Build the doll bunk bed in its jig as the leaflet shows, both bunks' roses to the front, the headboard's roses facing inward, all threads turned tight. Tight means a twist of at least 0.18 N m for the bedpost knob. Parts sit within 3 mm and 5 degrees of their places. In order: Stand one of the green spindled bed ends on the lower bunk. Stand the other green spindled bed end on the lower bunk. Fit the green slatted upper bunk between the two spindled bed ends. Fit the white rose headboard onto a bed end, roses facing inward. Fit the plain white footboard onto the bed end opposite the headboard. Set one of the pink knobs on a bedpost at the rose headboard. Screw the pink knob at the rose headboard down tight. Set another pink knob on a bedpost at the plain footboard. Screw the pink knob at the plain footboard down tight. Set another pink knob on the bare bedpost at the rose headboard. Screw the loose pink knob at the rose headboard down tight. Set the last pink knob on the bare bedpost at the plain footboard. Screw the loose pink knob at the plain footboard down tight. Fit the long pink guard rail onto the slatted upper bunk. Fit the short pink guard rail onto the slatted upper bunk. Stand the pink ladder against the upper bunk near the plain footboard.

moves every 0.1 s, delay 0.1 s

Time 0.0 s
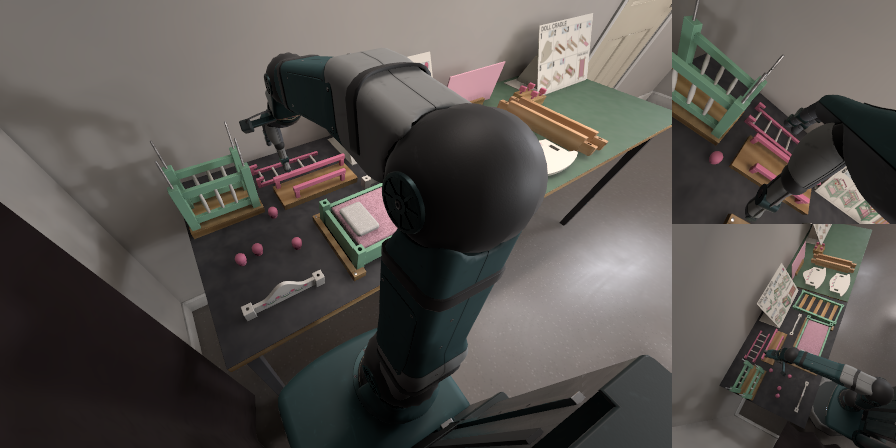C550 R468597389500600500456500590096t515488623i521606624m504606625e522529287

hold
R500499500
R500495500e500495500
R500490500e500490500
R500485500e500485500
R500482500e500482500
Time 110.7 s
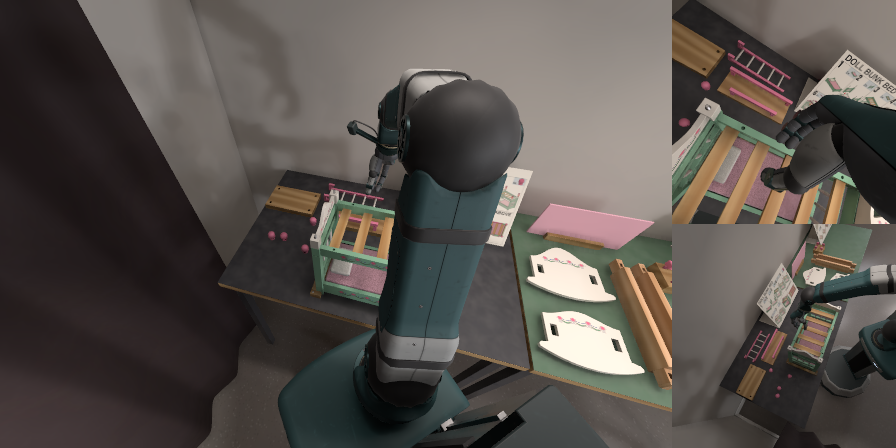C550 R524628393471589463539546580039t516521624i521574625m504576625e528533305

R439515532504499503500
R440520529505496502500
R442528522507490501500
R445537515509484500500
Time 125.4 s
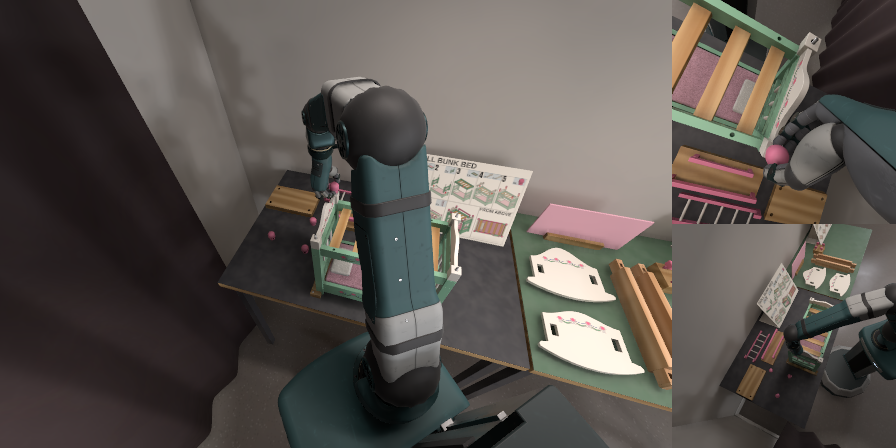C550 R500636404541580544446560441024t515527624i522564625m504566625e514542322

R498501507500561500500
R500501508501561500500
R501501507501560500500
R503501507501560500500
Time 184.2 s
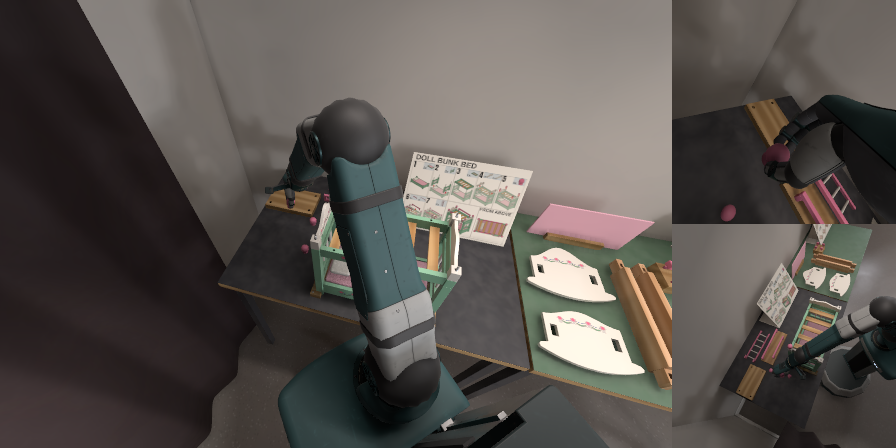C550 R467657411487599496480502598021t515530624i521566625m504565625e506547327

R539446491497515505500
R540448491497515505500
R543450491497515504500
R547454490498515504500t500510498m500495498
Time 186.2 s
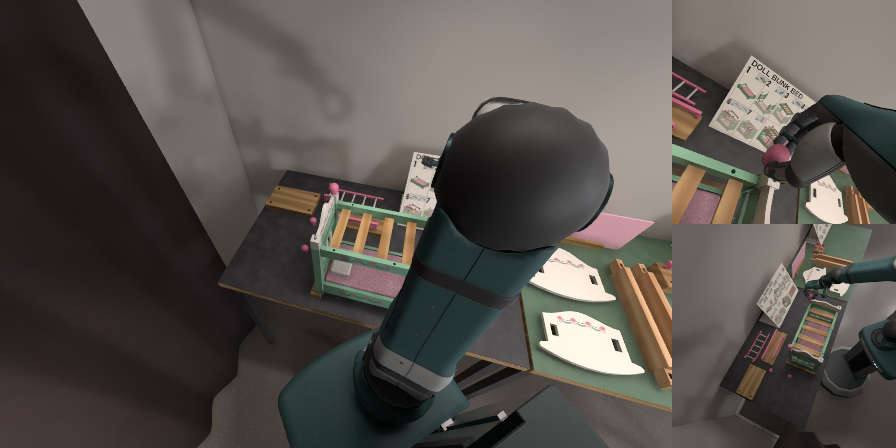C550 R580625382497600500551501586021t515529625i521565625m504564625e531529287

R528516492
R516515495500502498500
R508509497
hold
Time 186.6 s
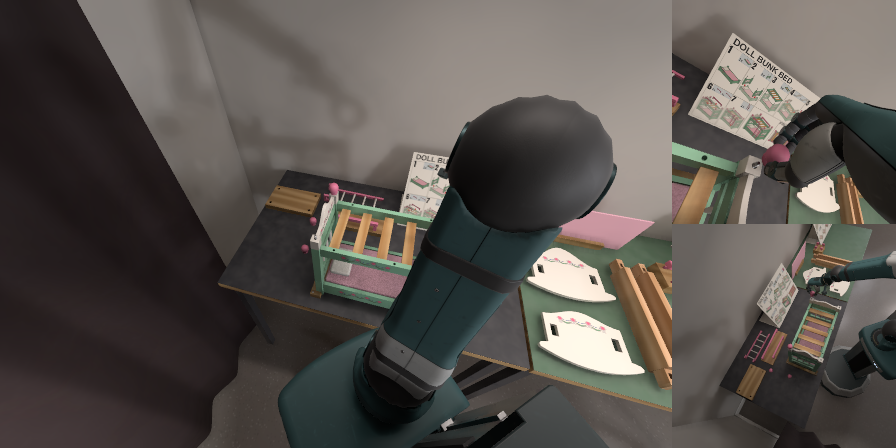C550 R590631379500600500555500583021t515529625i521565625m504564625e536530292

R501501499
hold
hold
R497501500500501501500
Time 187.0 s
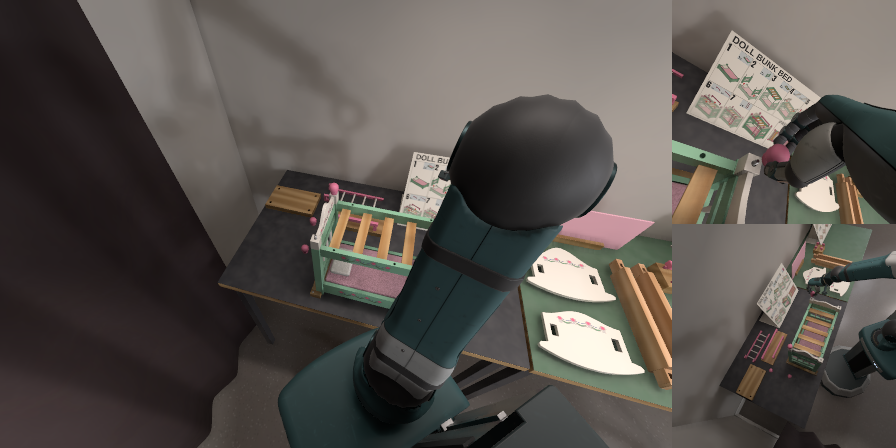C550 R590632379500600500555500583021t515529625i521565625m504564625e536530292

R494503500500501502500
R493503500
R495502500500500501500
R497501500
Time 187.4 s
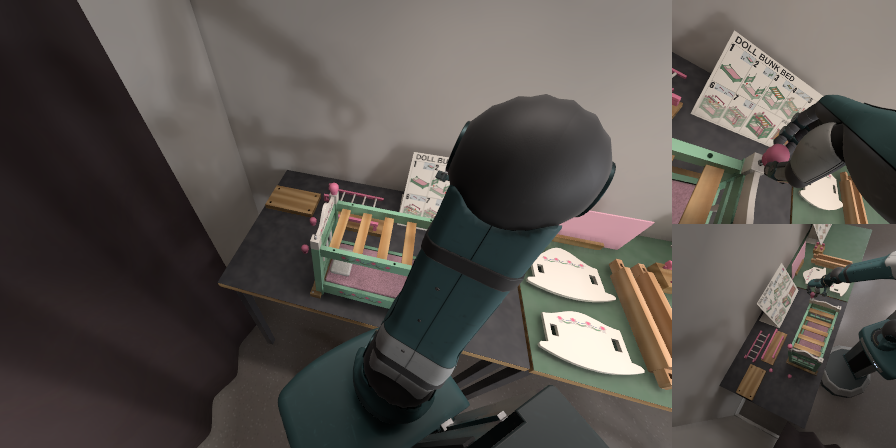C550 R588633379498600500556501583021t515529625i521565625m504564625e536530292

R499502500
R499503500
R500503500
R500502500
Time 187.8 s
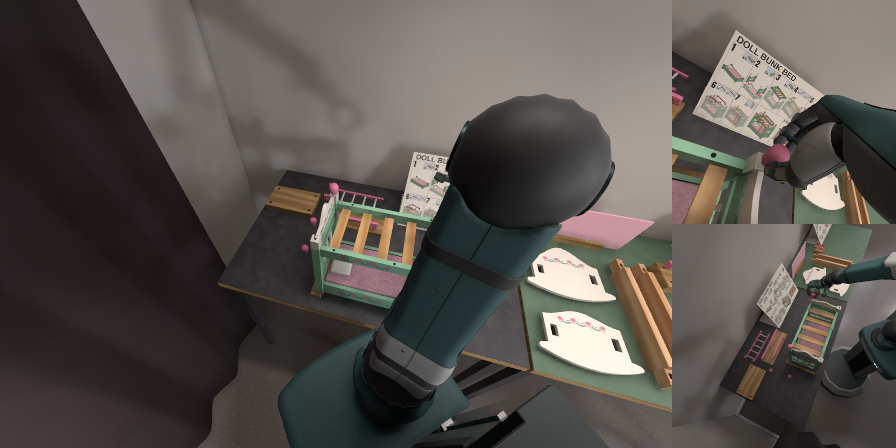C550 R587634379498600500556501583021t515529625i521565625m504564625e536530292

R500502500
R500502500
R500502500
hold
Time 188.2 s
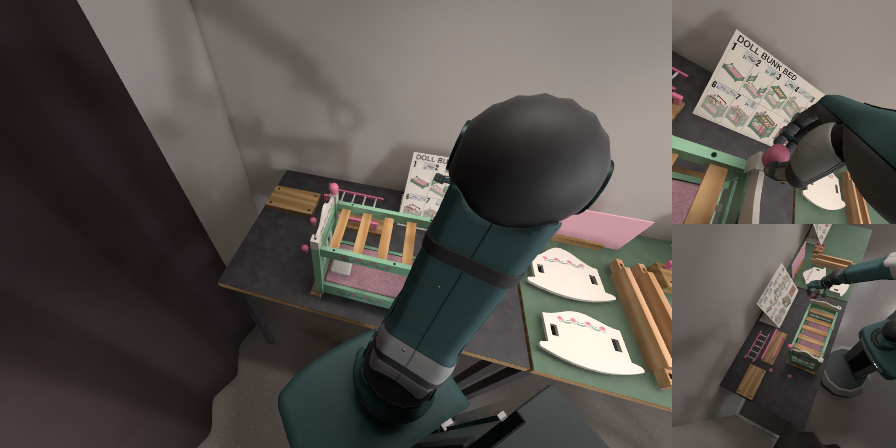C550 R587634379498600500556501583021t515529625i521565625m504564625e536530293

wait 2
R500501500
R500503500
R500503500
R500502500
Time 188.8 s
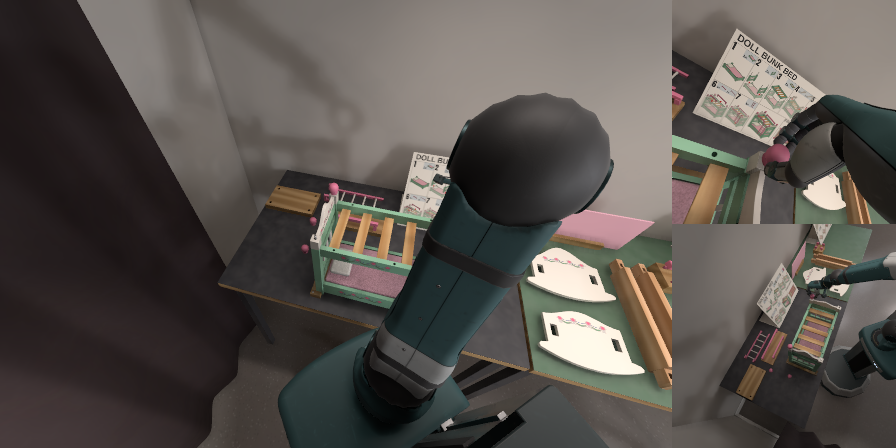C550 R587635379498600500556501583021t515529625i521565625m504564625e536530293

hold
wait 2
Rt501506498i500496499m500498499
Rt500501500i500499500m500499500
Rt500498500i500502500m500502500
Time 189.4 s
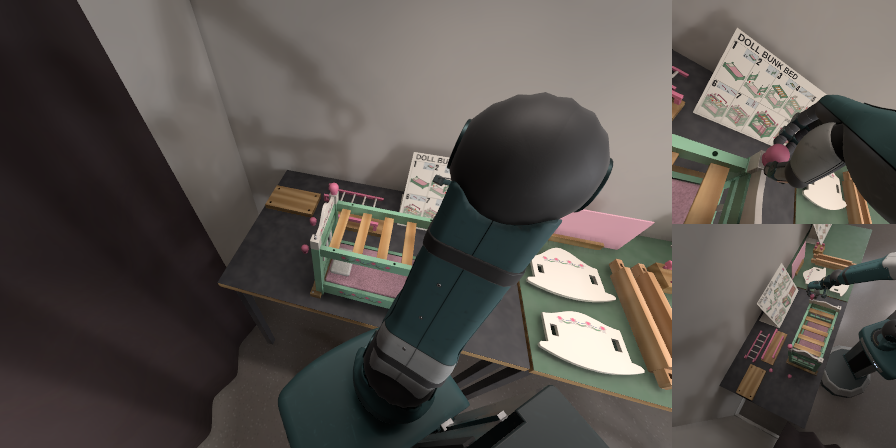C550 R587636379498600500556501583021t515529625i521566625m504564625e537531294

Rt500496500i500504500m500504500
Rt500494500i500506500m500506500
hold
Rt500498500i500501500
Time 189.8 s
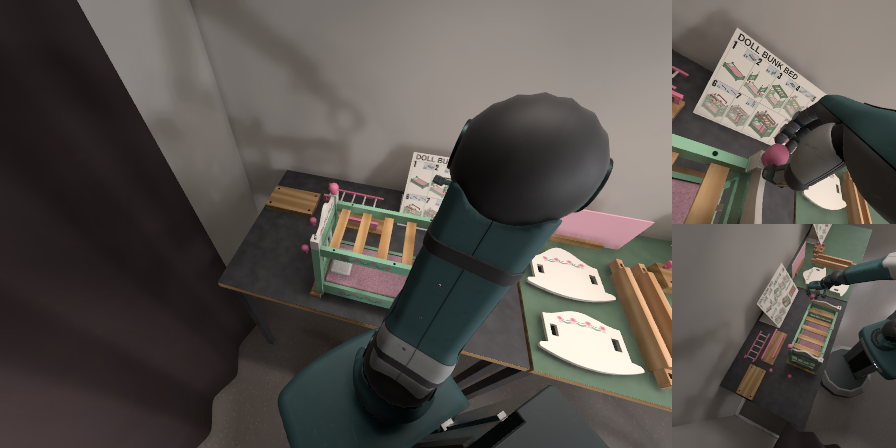C550 R587636379498600500556501583032t515524625i521571625m504569625e537531294

hold
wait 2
R500500501495496500500
R500500502488489500500
R500500505479478500500
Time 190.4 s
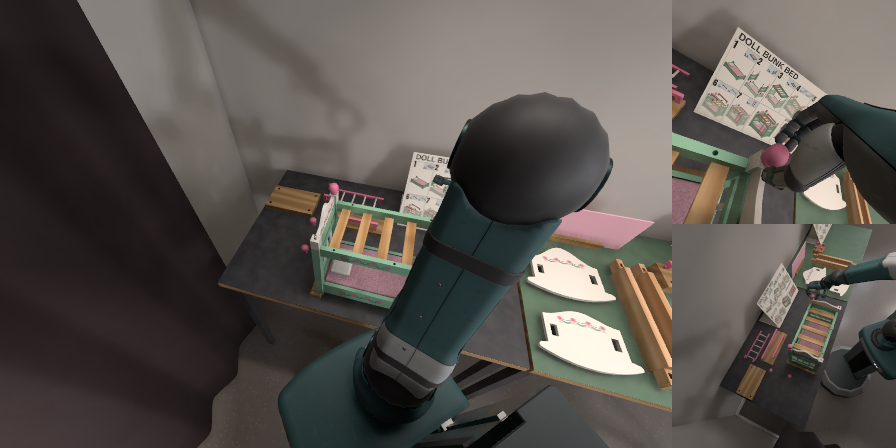C550 R587636379498600499555502583034t515523625i521571625m504571625e537531294

R499500506471467501500
R499500506469460502500
R498500505471457504500
R497500503476455504500
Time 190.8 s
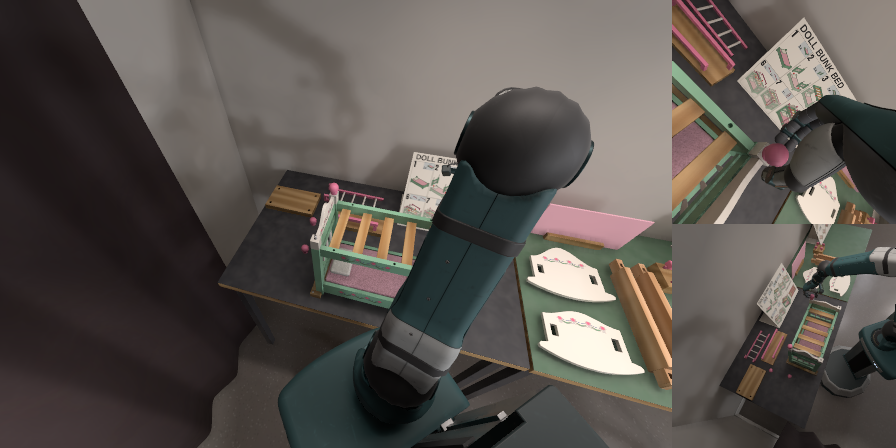C550 R587635380507592462516537592034t515523625i521571625m504571625e543535305

R496500501482452504500
R496500499488450503500
R496500497493449502500
R496500496498448501500
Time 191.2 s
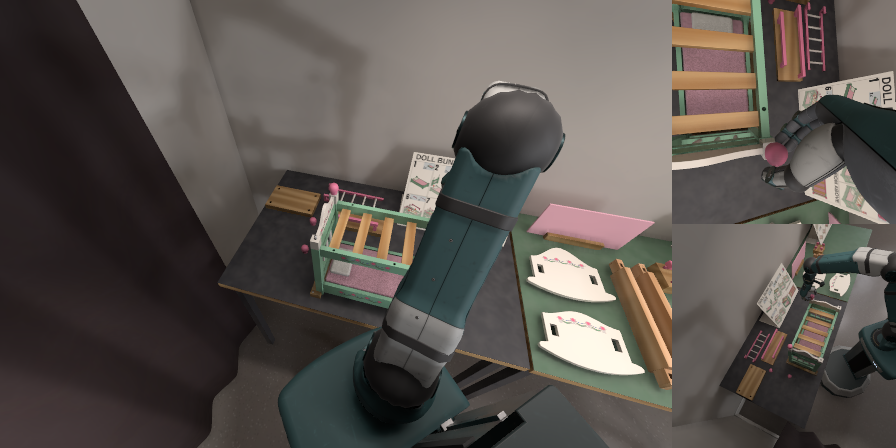C550 R587635380534580452456559567034t515523625i521571625m504571625e547540316

R497500494500448500500
R498499494500449500500
R499499494500449500500
R501500495500448500500
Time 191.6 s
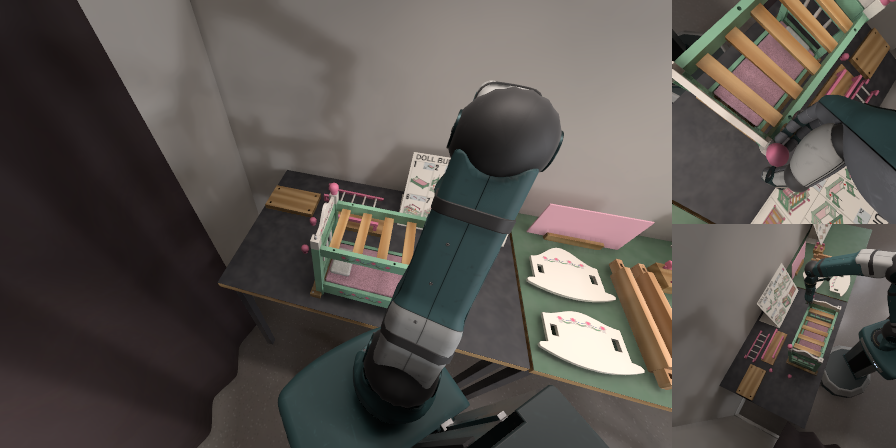C550 R587635379559580486422560518034t515523625i521571625m504571625e544538313

R502500495500447500500
R502500495499447500500
R503499495500449500500
R503500496500460500500
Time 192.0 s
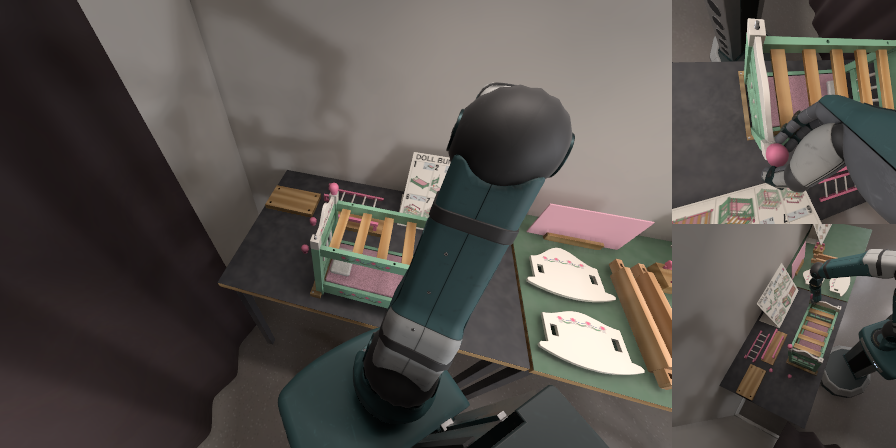C550 R587635379552580530431560460034t515523625i521571625m504571625e542535307

R502500499500480500500
hold
hold
hold
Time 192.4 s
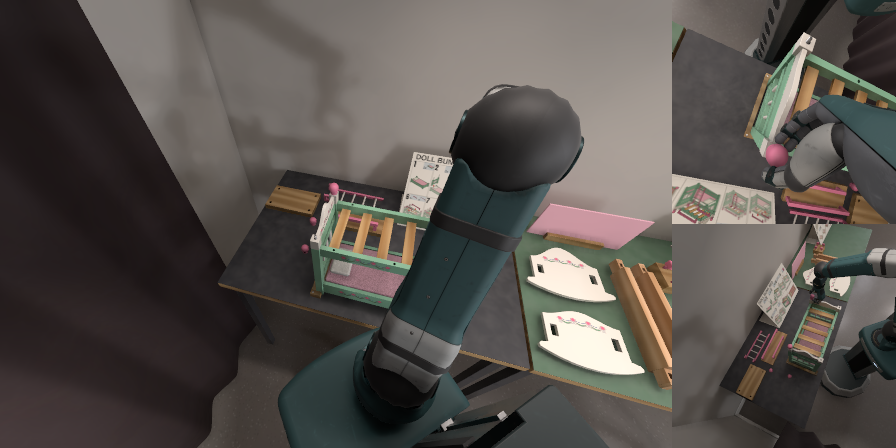C550 R587635379538580547450560438034t515523625i521571625m504571625e541534305

R499501500t500507500i500495500m500495500
R499502500500501500500
R499503500500503500500t500506500i500498500m500495500
R500502501500506500500t500501500i500499500m500499500
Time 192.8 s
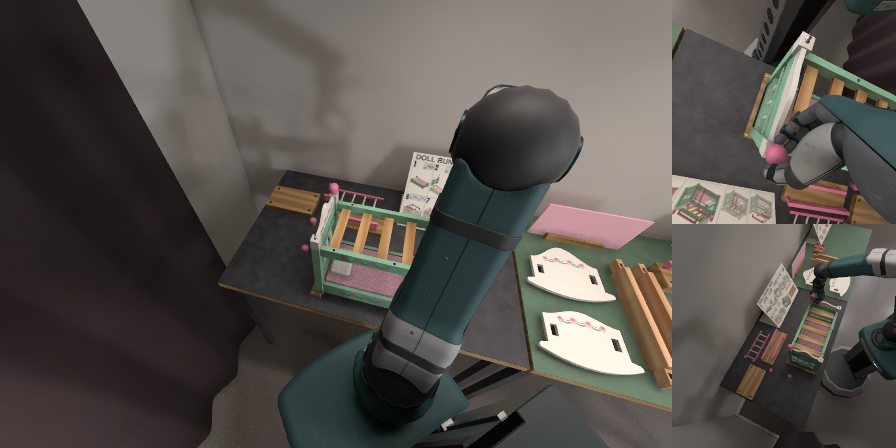C550 R587635379538580547449560438026t515527625i521568626m504568626e541534305

R499502502500515500500t501507498i499495499m500498499
R498501503500525500500t501514496i499492498m501497498
R497500504500540500500t502517495i499490497m501495498
R497500505500552500500
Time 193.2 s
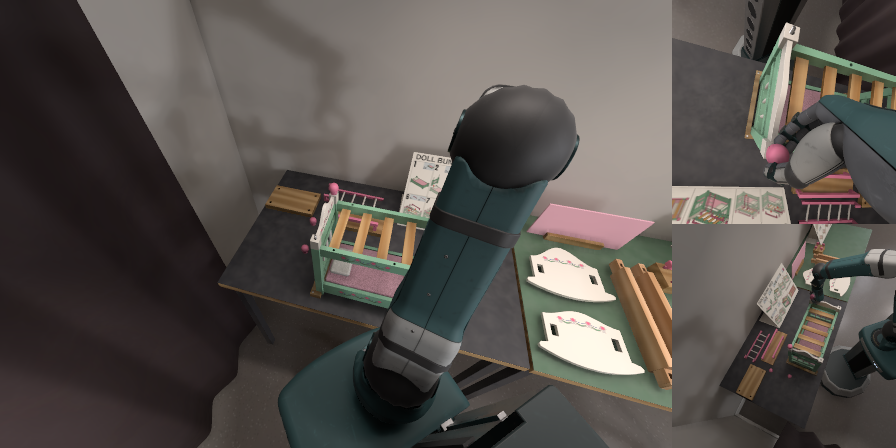C550 R587636379547580538438560450024t515528625i521567625m504567625e542535307

R498500506500559500500t502514496i500492498
R500500507500561500500t501511497i500493498m500495499
R502500507500561500500
R503500506500560500500
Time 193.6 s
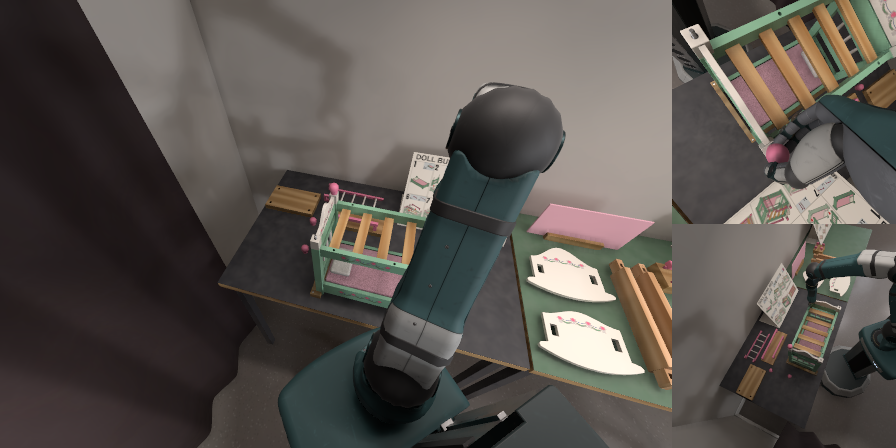C550 R587636379560580492421560510024t515529624i522567625m504567625e544538313

R504500506500561500500
R505500504500561500500t502512497
R506500503501561499500t501511497
R507500502501561499500t501512497
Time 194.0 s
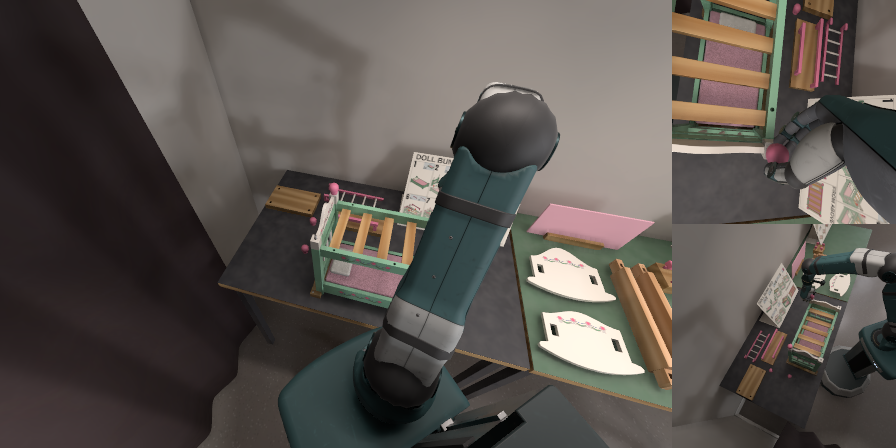C550 R587636380532580448457561567024t515529624i522567625m504567625e548541318

R507500500500560500500t501514496i499492498
R507500499500560500500t502515496i499491498m500494498
R506500498500561500500t502516496i499490498
R506500496500561500500t502515496i499491498
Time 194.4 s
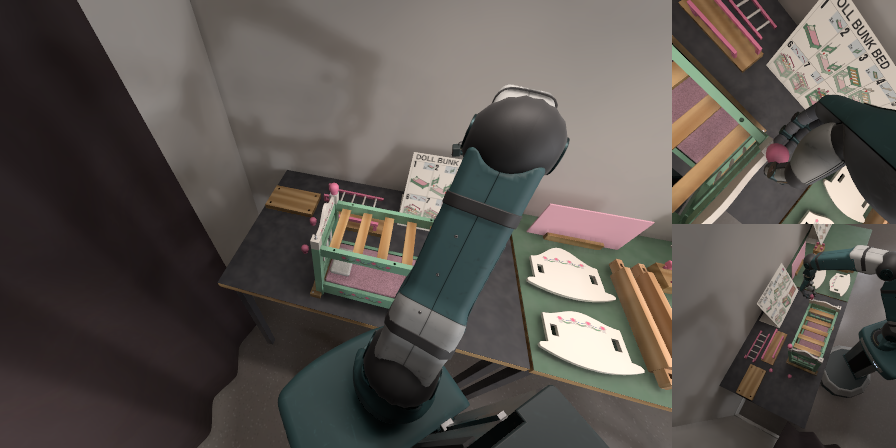C550 R588636380481580442524561576023t515529624i522566625m504566625e551542317

R505500495500561500500m501495498
R503500494500560500500
R502500493500560500500t502516495i499490497m501495498
R501500493500561500500
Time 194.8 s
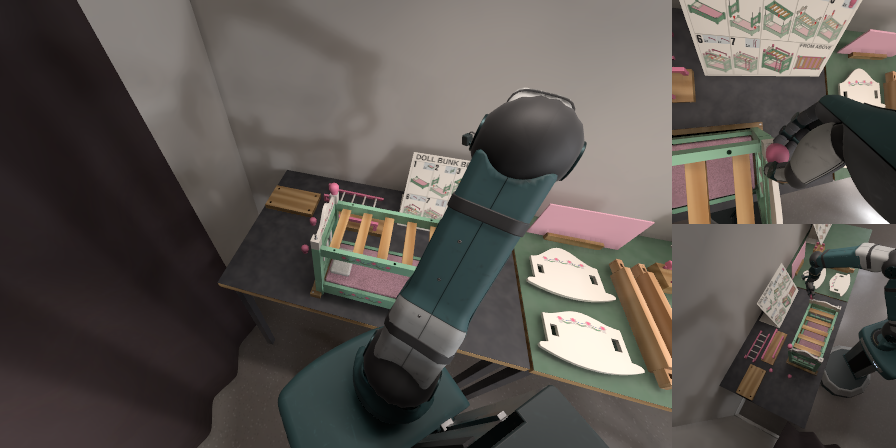C550 R588636380444580478574560530023t515529624i522566626m504566625e551540313

R499500493500561500500t501516495
R498500493500561500500
R497500494500560500500t501513497i499492498
R495500494500560500500t501512497i499493498m500496499
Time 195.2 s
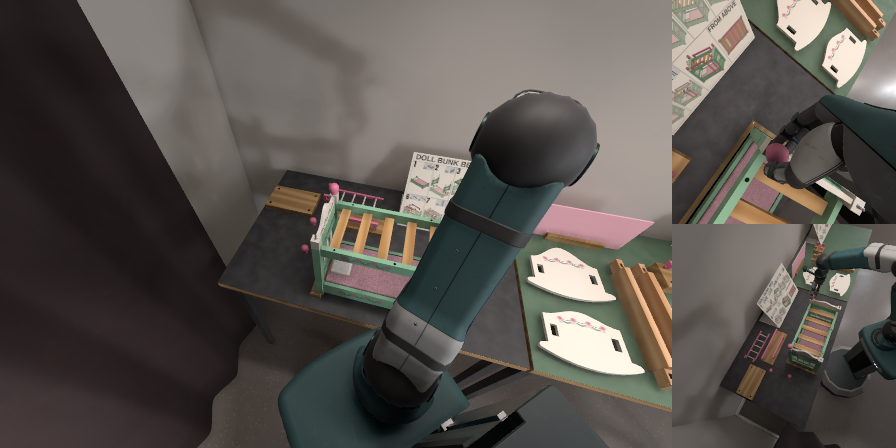C550 R588636379448580529570560462023t515529624i522566625m504566625e548537307

R494500495499560501500t501514496i499492498
R494500497499560501500t501516495i499491497m500495498
R493500498500561500500
R493500499500557500500
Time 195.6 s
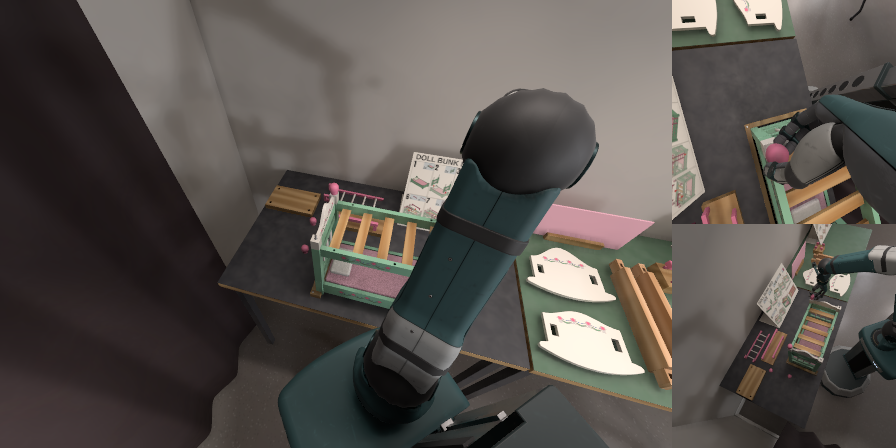C550 R588636378488580559516560422023t515528624i521566625m504566625e543534304

R496500500499536500500
R499500500499514500500
hold
R500500499500500500500
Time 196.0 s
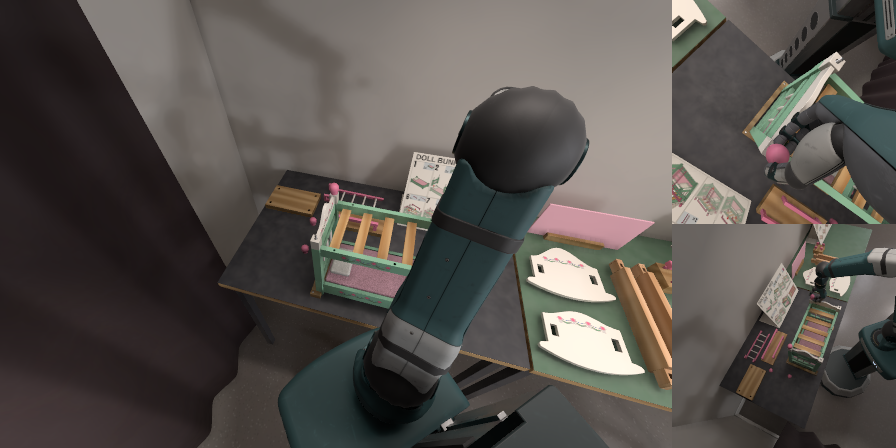C550 R587636378520580557473560425023t515528624i521566625m503566625e542534304

Rt502513497i500493498m501497499
R500499499500497500500t501504499i500498500m500499500
R501499499500492500500t500499500i500501500m500501500
R502498499500482500500t500497500i500503500m500503500
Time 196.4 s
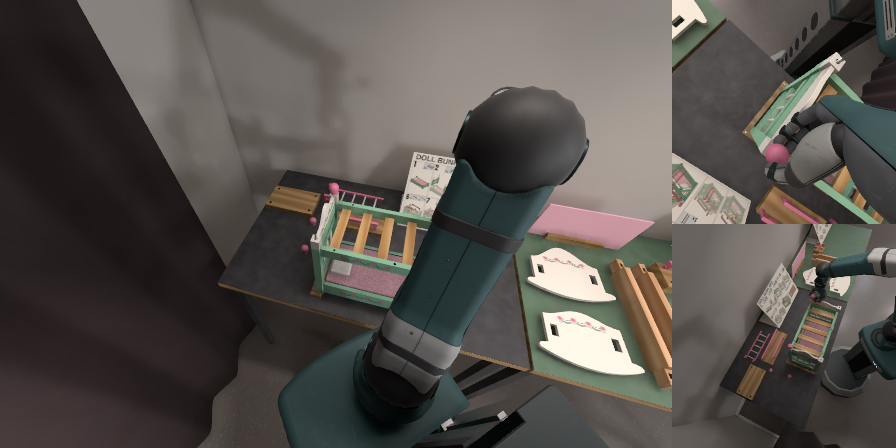C550 R587636378519580557475560424024t515527624i522567625m503566625e542534304

R504497499500470500500t500496500i500504500m500504500
R505497500500456500500
R506499501500446500500i500501500
R506500502500441500500t500499500
